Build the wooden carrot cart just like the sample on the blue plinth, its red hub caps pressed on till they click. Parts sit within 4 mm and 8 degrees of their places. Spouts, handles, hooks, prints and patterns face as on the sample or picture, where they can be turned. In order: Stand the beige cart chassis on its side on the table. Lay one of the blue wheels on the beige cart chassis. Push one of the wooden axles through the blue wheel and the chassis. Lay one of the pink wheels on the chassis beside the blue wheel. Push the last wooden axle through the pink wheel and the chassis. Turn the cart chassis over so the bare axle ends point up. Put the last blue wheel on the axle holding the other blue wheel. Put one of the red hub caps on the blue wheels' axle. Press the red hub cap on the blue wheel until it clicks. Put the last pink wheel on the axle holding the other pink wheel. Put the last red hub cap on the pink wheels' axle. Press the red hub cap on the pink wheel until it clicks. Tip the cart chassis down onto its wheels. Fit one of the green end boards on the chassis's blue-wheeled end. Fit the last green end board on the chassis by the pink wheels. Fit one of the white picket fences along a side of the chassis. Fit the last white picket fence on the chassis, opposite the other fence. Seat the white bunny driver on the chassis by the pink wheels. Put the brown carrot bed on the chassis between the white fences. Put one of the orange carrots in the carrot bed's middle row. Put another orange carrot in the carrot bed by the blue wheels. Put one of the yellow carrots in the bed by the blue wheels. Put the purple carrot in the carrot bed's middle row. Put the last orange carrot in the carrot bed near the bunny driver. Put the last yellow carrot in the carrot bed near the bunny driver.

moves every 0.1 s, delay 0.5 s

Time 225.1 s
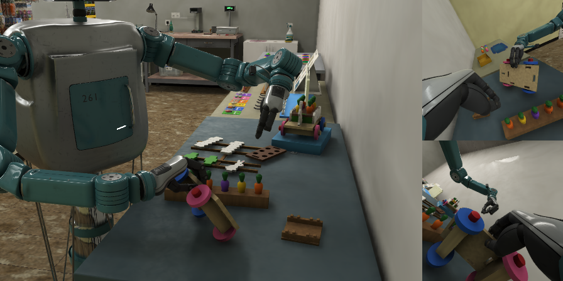C519 R492603477563564544553424537002t517542622i523561626m506557624e382586462 L533584518468595495505506600000t515461623i518449625m506456568e518559604

R508502504498496499500
R505502504499497499500
R503501503499498499500t501520491i498488496m500492496
Rt500507497i500496499m500497499
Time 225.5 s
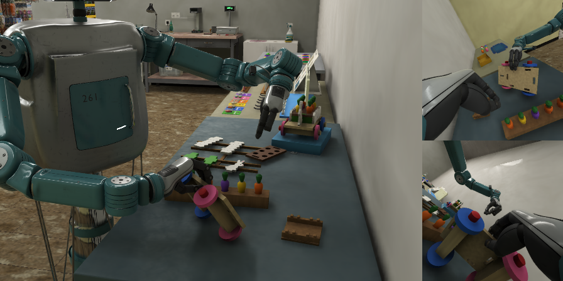C519 R495604479561564547549423542002t517542622i523561626m506557624e388585463 L533584518468595496505506600000t515461623i518449625m506456568e518559604

Rt500499500i500501500m500501500 Li500503499
R500500500t500499500i500501500
Rt500499500i500502500m500502500
Rt500499500i500502500m500502500
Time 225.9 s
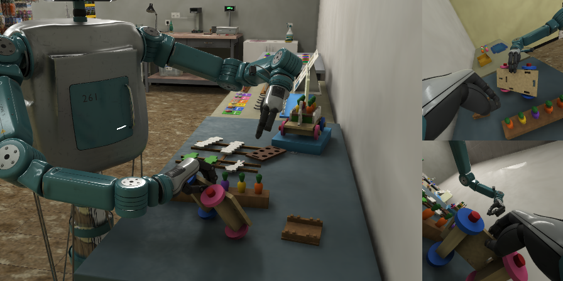C519 R498605481559564548546424546002t517542622i523561626m506557624e394584465 L533584518468595496505506600000t515461623i518449625m506456568e518559604

Rt499498500i500503500m500503500
Ri500502499m500502499
R499501499i500501500
R496502498501501501500t500497500i500499500
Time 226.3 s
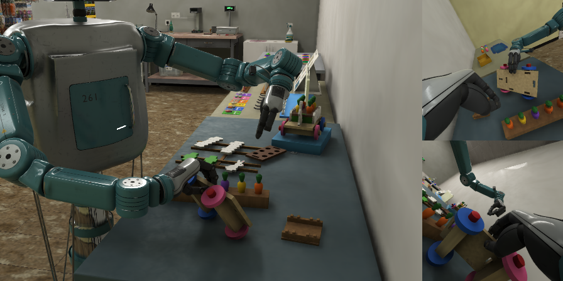C519 R498605481559565548545424547007t517539622i523563626m506559625e395584465 L533584518468595495505506600000t515461623i517449625m506456568e518559604

R493503496502503501500t499496501m500500501
R489504493502505501500t499496501
R487505491502506501500
R485506491502507502500
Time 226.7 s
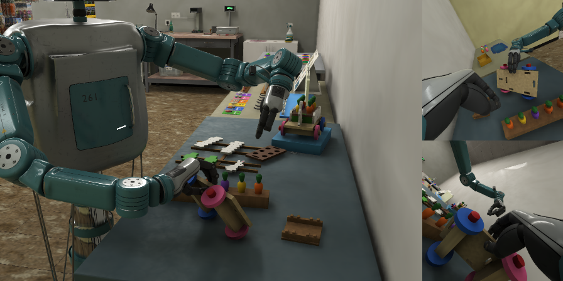C519 R498605481559565548545424547012t517537622i523566625m506562624e395584465 L533584518468595495505506600000t515461623i517449625m506456568e518559604

R486507491502506501500
R487508491502504501500
R488510491501502500500
R488512492t500502500e491501499
